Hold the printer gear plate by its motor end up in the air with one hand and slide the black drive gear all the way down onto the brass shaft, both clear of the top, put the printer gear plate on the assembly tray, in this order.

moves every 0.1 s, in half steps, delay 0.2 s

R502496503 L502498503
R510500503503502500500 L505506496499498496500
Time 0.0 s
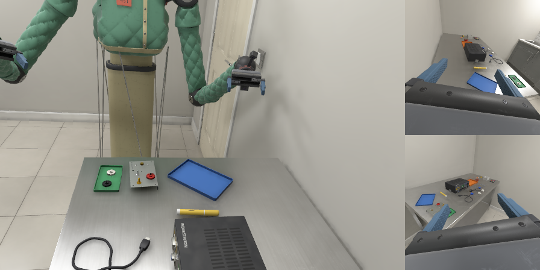C529 R366568449568514428435468431110e283624586 L549582490492515402401506509110e511647638

R520508503507504502500 L509520486500494487500
R536522501516508505500 L516542468501490474500
R552536499525510507500 L524562452501484462500
R562544499530514507500 L527572445504482452500
R564548500533516511460 L522568446505482446500e483504480
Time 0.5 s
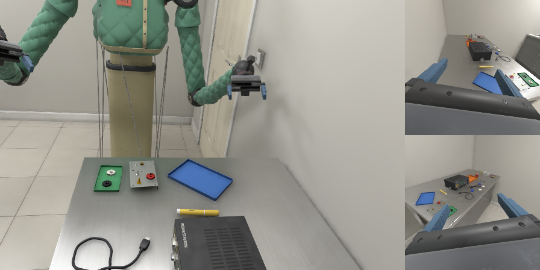C529 R373573448565523427432473431110e289627583 L552590484501517401403522502110e509647636

R562550499533516511460 L517558453506482444500e482504479
R556554498533516511460 L513548458506484444500e477504475
R556556498533516511472 L510538463507486445500e474504472
R558558497533516511500 L507530465506486444500e473502470
R560560498533516511500 L503522468507488445500e473502470
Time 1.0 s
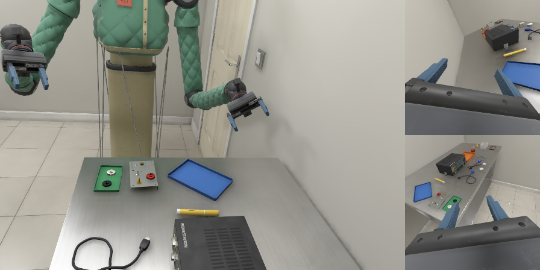C529 R387585447552547429425486435055e301632574 L556604472522516404422562493110e505648633

R565566497533518511500 L499514468506488444500e473502467
R570568498533518511500 L499506471506488444500
R574568500533518511500 L494500475507490445500
R581566502531516512500e561498445 L489492476506492444500
R580564503527516510500e518476430 L487488475506492444500
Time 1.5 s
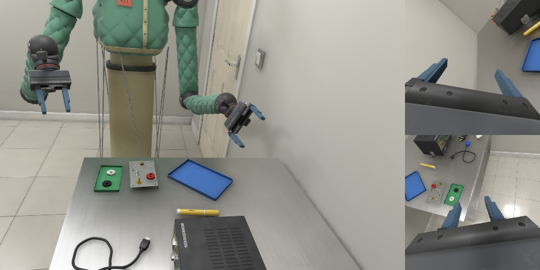C529 R405605445535572441416497446054e324637560 L556609462539504408468594491110e497649626

R567556503522514509500e488464427 L482480476504492442500
R546538501515508507500e482464439 L478476477504494442500
R528522504510504503500e485472456 L473472477503494443500
R516510505e487480470 L470470480503496443500
R507502502e491488482 L466466481501496444500
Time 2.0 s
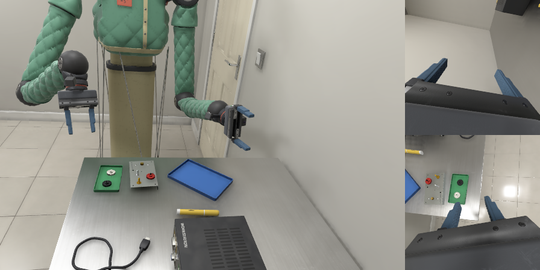C529 R420617445525583450411499455054e324631548 L552605456542489410515599495110e492649621

R504498502500500500500e499492488 L463464480503496443500
L459466478501498444500
L456466480502498442500
L451466481500498443500
L449466481500500443500
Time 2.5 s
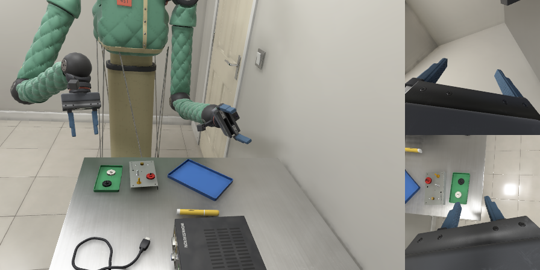C529 R421619445524584451411500455054e322628544 L541596449533469411566575498110e484648614

L444466482499502441500
L444470484500502443500
L439474485500502443500e506496478
L437476485500504443500
L434482484498506444500
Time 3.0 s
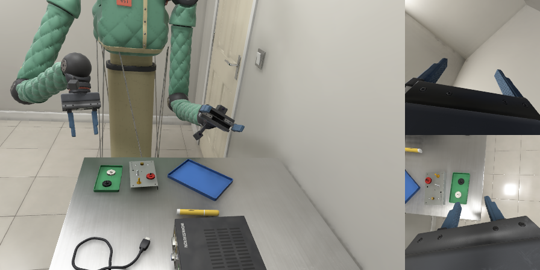C529 R421619445524584451411500455054e321629544 L526589444513456411595532498110e484648610

L437486485498506444500
L433492487500506443500
L433496487500506443500e560490488
L433500490502508442500e568488487
L434504492500508443500e577484486
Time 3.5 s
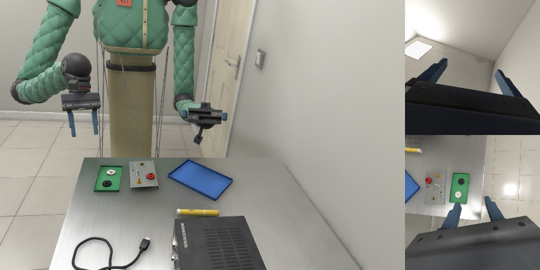C529 R421619445524584451411500455054e322629544 L508587440486456411598482494110e494646608

L437510492502508442500e591480485
L438518491503510443500
L440522492504512442500
L445528496504512445500
L449532498504510445500e594458475
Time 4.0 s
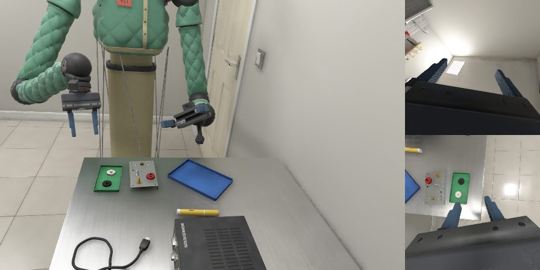C529 R421619445524584451411500455054e322629544 L491591436460472413575436486110e517641606

R500496503 L452538498506512444500e584456473
L458538501507512442500e573458468
L461544501507512442500e559462466
L465546503508512444500
L471548504508512444500
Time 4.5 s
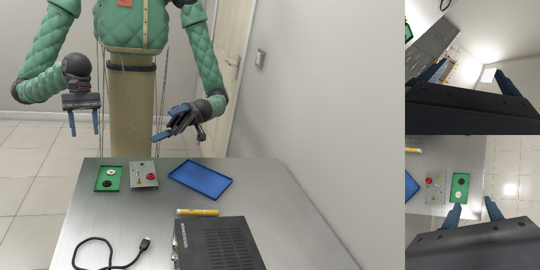C529 R422619446524584451411500455054e321629544 L479602436445501417533408477110e538631601

L476548508511512444500
L480550510511512444500
L487546510511512447500
L491544512512512452500
L496538511511510454500e524466462
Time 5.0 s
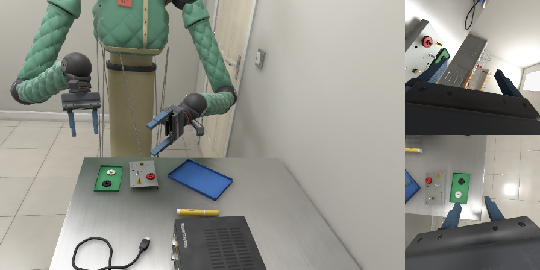C529 R422619446524584451411500455054e321629544 L473615437445536424483407468110e546624594

L497534512511510457500
L497530512510510460500
L497526512510508463500
L500524513509508466500
L500520513509508468500
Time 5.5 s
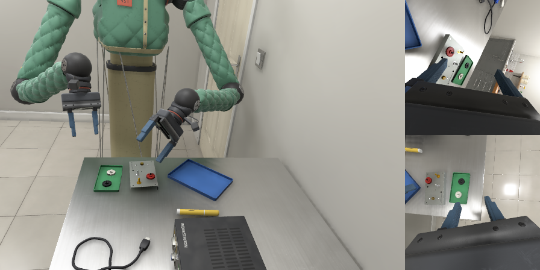C529 R422619446524584451411500455054e321628544 L472625439457561433448423463110e551617587

L501520514509508468500
L500516513509506471500
L500514513507506472500
L497510512508506474500
L498510514508508474500
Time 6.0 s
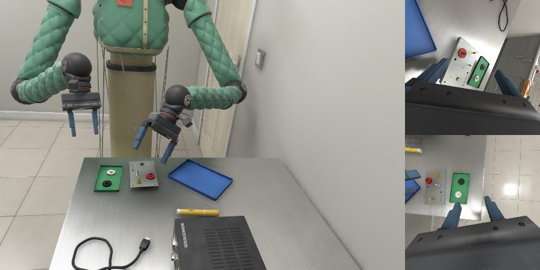C529 R422619445524584451411500455054e321628544 L472630442472575440427443463110e553613581

L495510514507508475489
L497508512507506475500
L495508514508506477500
L494504512507506480500
L492504513507506480500
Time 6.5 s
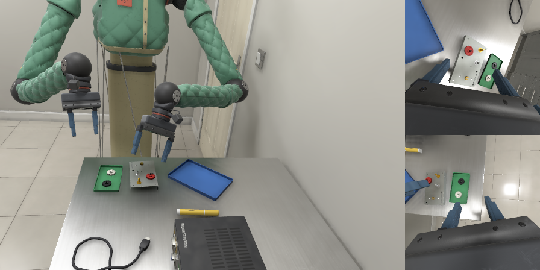C529 R421619445524584451411500455054e321628544 L472633445486584447414463464099e553609575

L492504513506508478500e495482469
L492502513505508479500e495482469
L491502514506506481500
L490502513506506481500
L488500511507508480500
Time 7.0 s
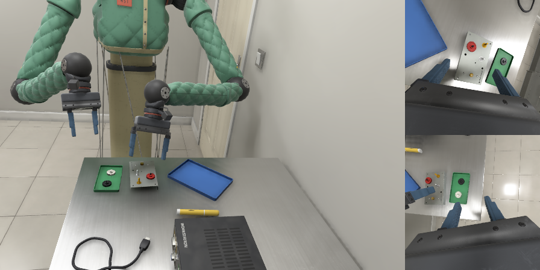C529 R421619445524584451411500455054e321629544 L470635448499588452407481468099e552605569

L488502514509508481500
L488500511505506484500
L490500510503504488500
L493498508502504493500
L496498505502502496500
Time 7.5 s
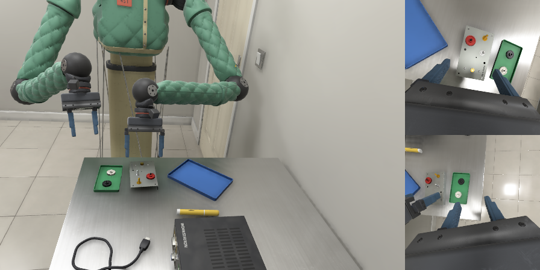C529 R421619445524584451411500455054e321629544 L467636450510589456404498473099e550603563

hold
L500496503
hold
hold
hold
hold
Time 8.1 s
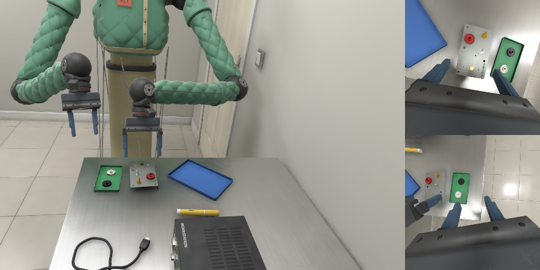C529 R421619445524584451411500455054e321629544 L466636451511590457403500474099e549602562

hold
R502494503 L504494505
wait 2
R501496504
hold
L498502501500500500497
L499516496
